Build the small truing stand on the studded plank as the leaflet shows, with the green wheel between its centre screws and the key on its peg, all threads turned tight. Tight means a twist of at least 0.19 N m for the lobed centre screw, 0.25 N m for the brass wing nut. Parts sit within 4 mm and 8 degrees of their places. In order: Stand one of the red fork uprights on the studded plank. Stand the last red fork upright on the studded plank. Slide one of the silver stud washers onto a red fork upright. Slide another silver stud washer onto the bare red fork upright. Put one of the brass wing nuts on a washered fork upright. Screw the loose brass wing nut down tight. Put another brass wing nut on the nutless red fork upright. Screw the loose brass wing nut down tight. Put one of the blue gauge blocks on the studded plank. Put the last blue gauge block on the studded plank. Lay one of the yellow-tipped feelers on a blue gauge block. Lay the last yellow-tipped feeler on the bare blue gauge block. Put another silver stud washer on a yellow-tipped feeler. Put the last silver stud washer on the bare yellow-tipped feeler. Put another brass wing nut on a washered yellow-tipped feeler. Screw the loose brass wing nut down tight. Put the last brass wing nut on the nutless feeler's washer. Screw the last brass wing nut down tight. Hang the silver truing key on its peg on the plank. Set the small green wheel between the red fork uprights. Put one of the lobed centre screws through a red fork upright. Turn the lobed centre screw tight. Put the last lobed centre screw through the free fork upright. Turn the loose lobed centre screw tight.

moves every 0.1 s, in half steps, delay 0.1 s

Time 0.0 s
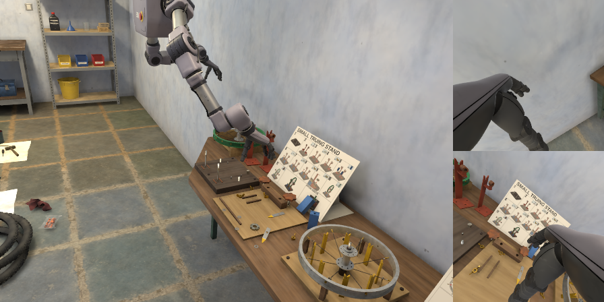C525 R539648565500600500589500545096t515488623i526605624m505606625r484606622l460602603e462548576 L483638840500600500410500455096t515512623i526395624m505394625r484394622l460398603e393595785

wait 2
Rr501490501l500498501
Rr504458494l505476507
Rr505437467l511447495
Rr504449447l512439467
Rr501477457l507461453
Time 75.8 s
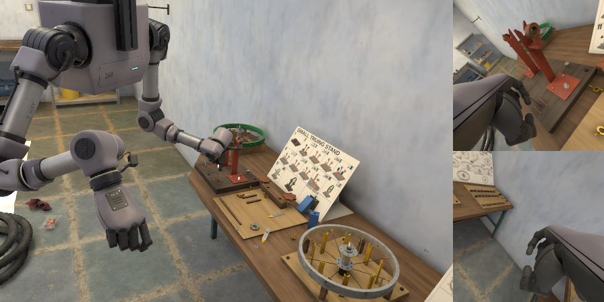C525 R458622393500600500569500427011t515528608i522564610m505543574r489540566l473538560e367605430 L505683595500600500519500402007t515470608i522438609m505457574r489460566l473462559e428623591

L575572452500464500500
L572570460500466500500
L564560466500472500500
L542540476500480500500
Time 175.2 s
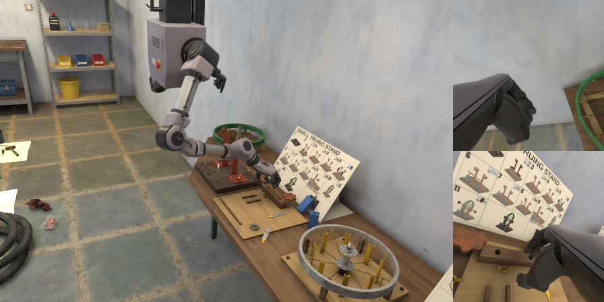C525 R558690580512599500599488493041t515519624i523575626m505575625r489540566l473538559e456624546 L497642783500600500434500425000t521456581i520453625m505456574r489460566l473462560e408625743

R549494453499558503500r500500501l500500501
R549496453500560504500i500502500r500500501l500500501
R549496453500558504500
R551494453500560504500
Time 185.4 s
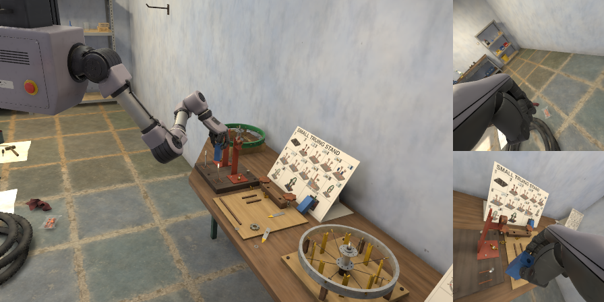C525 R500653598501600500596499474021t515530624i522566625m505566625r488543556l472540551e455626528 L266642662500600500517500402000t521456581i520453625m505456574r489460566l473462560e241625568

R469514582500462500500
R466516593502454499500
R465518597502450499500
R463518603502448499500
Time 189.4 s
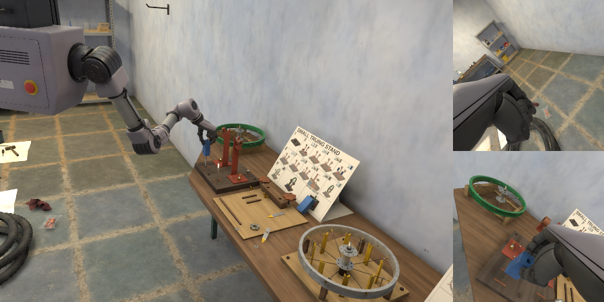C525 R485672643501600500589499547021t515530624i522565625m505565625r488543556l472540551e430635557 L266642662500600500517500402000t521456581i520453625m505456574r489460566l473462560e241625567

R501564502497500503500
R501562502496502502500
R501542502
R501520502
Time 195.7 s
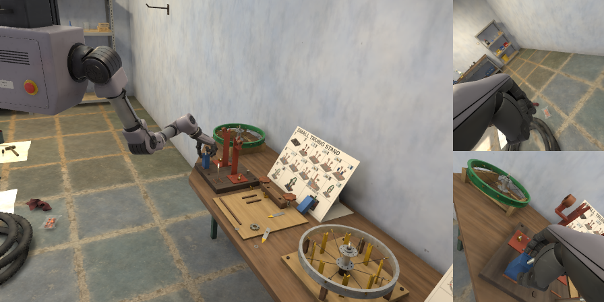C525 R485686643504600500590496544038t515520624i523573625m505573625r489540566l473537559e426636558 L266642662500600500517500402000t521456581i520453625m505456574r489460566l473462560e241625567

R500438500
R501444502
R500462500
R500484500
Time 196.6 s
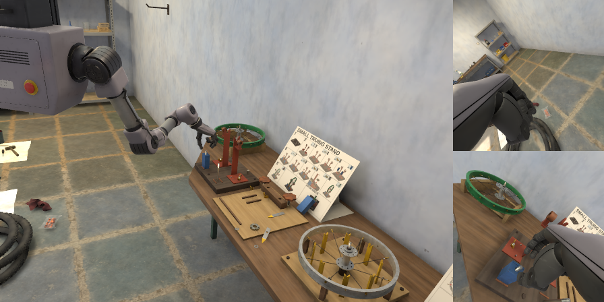C525 R485674643504600500590496544038t515520624i523573625m505573625r489540566l473537559e428636557 L266642662500600500517500402000t521456581i520453625m505456574r489460566l473462560e241625567

R537492417501532502500
R545492407501538502500
R552494406501542502500
R557498408502542504500
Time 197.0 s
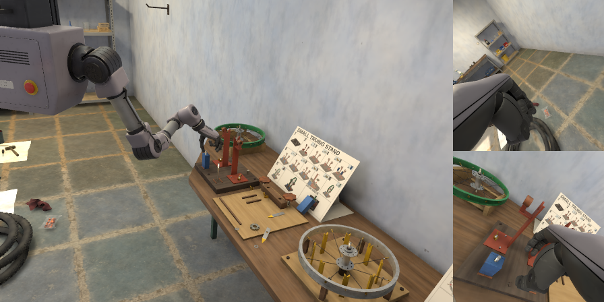C525 R493673626503600500598497521051t515514624i523580625m505580625r489540566l473537559e436636544 L266642662500600500517500402000t521456581i520453625m505456574r489460566l473462560e241624567

R564502409503542501500
R572506412503540501500
R573510420501540502500
R580514424501542502500
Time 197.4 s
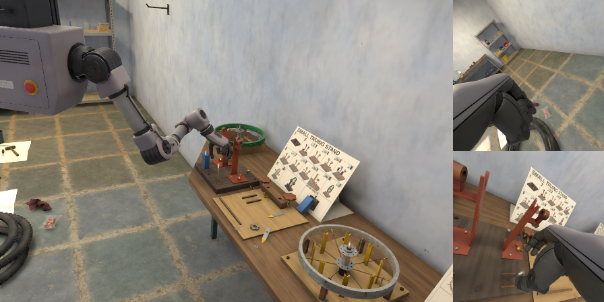C525 R504673610502600502600498496052t515513624i523580625m505580625r489540566l473537559e445632535 L266642662500600500517500402000t521456581i520453625m505456574r489460566l473462560e241624567

R583516427503542501500
R583518427503542501500
R582518429503542501500
R581518432502540499500
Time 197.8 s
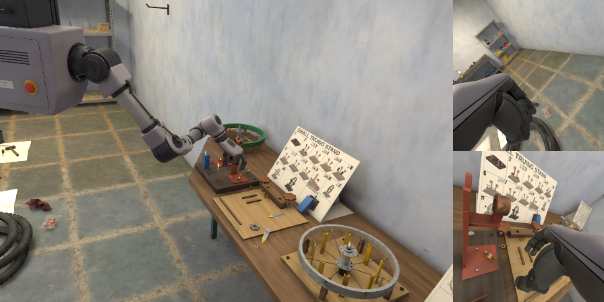C525 R523677593501600504593500463052t515513624i523580625m505580625r489540566l473537559e458624529 L266642662500600500517500402000t521456581i520453625m505456574r489460566l473462560e241624567

R574516440502536499500
R557512452502528499500
R531508472502516499500
R510504489499506498500
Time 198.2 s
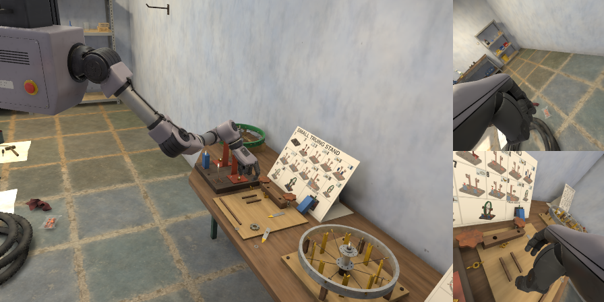C525 R537680582502600505582501443052t515513624i523580625m505580625r489540566l473537559e463620530 L266642662500600500517500402000t521456581i520453625m505456574r489460566l473462560e241625567

R500502500
hold
hold
hold
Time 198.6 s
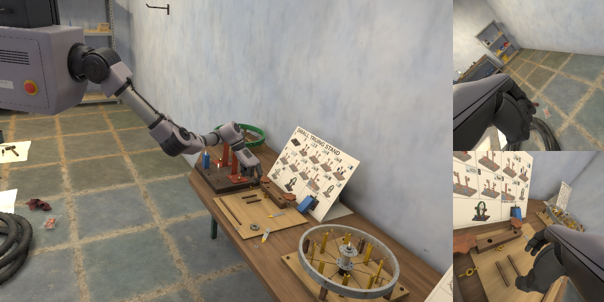C525 R537680581503600505581500442052t515513624i523580625m505580625r489540566l473537559e462620531 L266642662500600500517500402000t521456581i520453625m505456574r489460566l473462560e241625567

B505499496
B514496490
B525493483
B534489477
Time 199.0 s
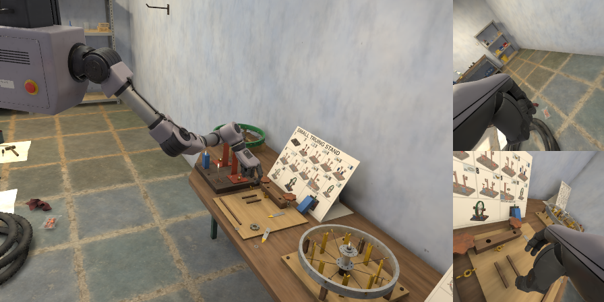C525 R539681581503600504580500440052t515513624i523580625m505580625r489540566l473537559e465620532 L270642667500600500516500401000t521456581i520453625m505456574r489460566l473462560e244625575

B543487471
B550484465
B557482460
B563480456
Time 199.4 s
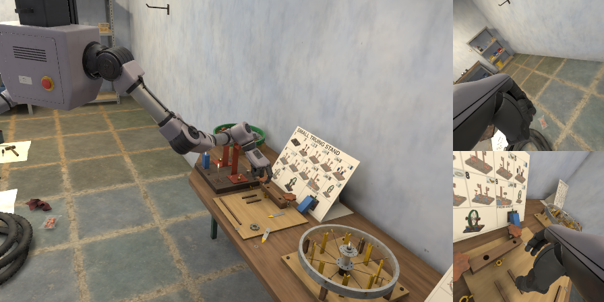C525 R552681580503600504575500434052t515513624i523580625m505580625r489540566l473537559e474620539 L291642689500600500507500400000t521456581i520453625m505456574r489460566l473462560e259625602

B567478454
B569477453
B568477452
B568478452
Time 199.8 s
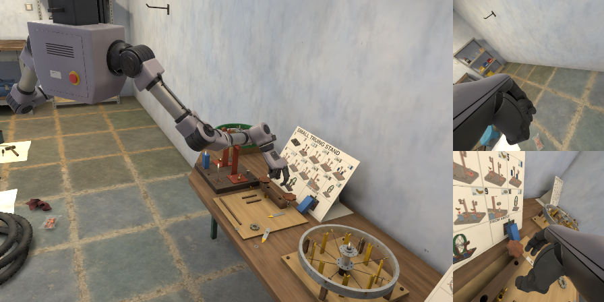C525 R572680578504600504566500425052t515513624i523580625m505580625r489540566l473537559e489620547 L327642720500600500494500400000t521456581i520453625m505456574r489460566l473462560e285625638

B564479455
B560481458
B554483462
B549485466
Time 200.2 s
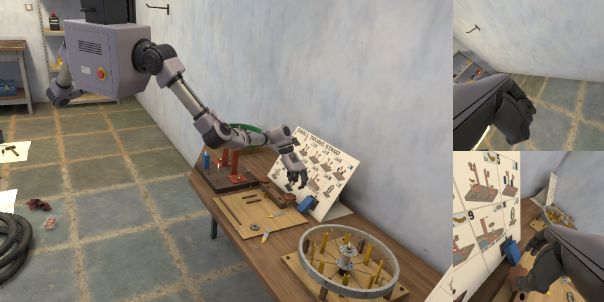C525 R590680572504600503555500417052t515513624i523580625m505580625r489540566l473537559e503620551 L365642744500600500481500402000t521456581i520453625m505456574r489460566l473462560e312625667

B540487473
B530490479
R496502495 B521494485
B510497492
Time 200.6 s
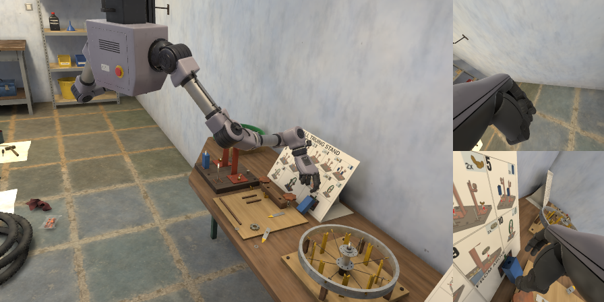C525 R599680568504600503550500413052t515513624i523580625m505580625r489540566l473537559e510620553 L388642755500600500475500403000t521456581i520453625m505456574r489460566l473462560e325625679

hold
hold
hold
hold
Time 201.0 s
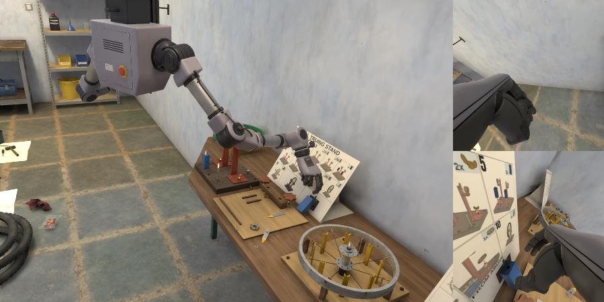C525 R601680567504600503548500412052t515513624i523580625m505580625r489540566l473537559e512620553 L391642757500600500473500404000t521456581i520453625m505456574r489460566l473462560e328625682

hold
hold
R500512500
R499524503
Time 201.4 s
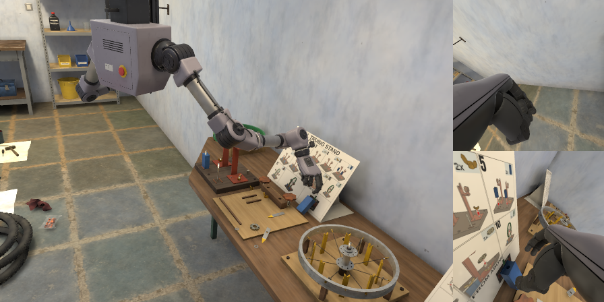C525 R601681567504600503548500412052t515513624i523580625m505580625r489540566l473537559e512620554 L392642757500600500473500404000t521456581i520453625m505456574r489460566l473462560e328625682

R499532503
R498530501
R500520500
hold
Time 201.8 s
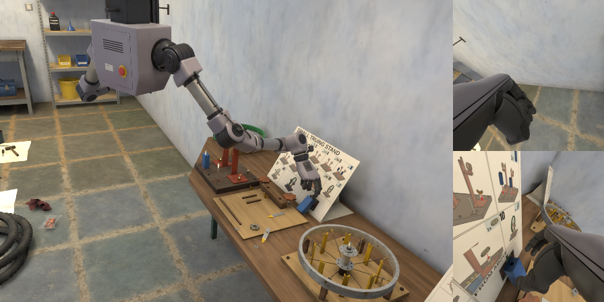C525 R601687567504600503548500412052t515513624i523580625m505580625r489540566l473537559e511622557 L391642757500600500473500404000t521456581i520453625m505456574r489460566l473462560e328625682

hold
hold
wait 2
R503522501500502500500t500501500i500499500m500499500
R505544502
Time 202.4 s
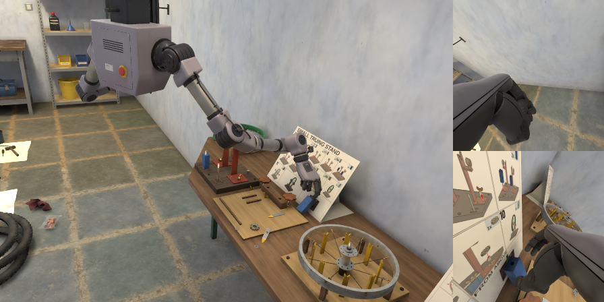C525 R601687567505600503548500412052t515513624i523580625m505580625r489540566l473537559e511622558 L392642757500600500473500404000t521456581i520453625m505456574r489460566l473462560e328625682

R504546505500502500500
R504532505
R504524500
R503522501
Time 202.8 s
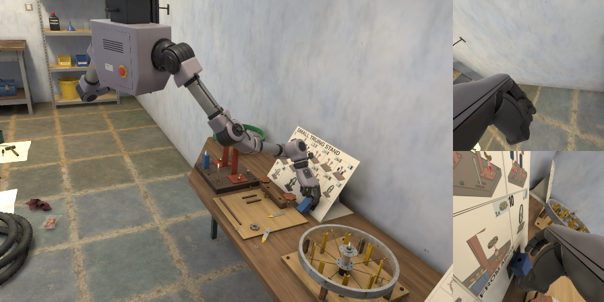C525 R602696568504600503547500412050t515514624i523579625m505579625r489540566l473537559e512624566 L392642757500600500473500404000t521456581i520453625m505456574r489460566l473462560e328625682

R501516502
R501510502
hold
hold
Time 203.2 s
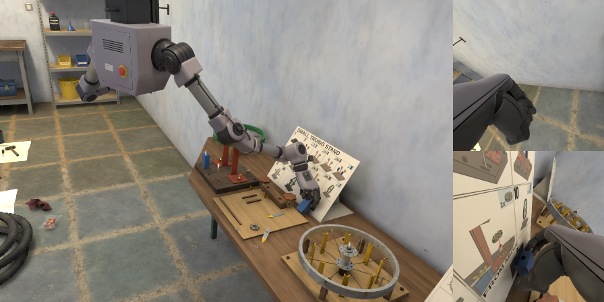C525 R602698568504600503547500412050t515514624i523579625m505579625r489540566l473537559e512624569 L392642757500600500473500404000t521456581i520453625m505456574r489460566l473462560e328625682

R500500500
Rt500503500i500497500m500497500
Rt500505500i500496500m500495500
Ri500496500
Rt500504500i500496500m500495500
Rt500504500i500496500m500495500
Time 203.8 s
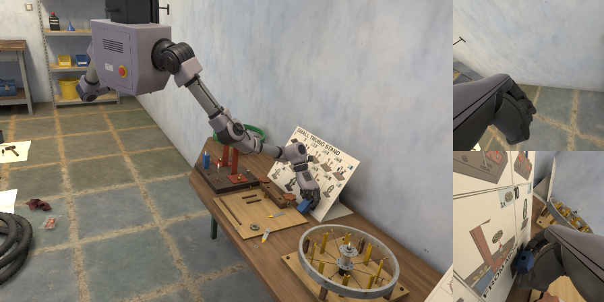C525 R602698568505600503547500412041t515519624i523575625m505575625r489540566l473537559e512624569 L392642757500600500473500404000t521456581i520453625m505456574r489460566l473462560e328625682

Rt500504500i500496500m500495500
Rt500504500i500496500m500495500
Rt500504500i500496500m500500501
Rt500499500m500501500
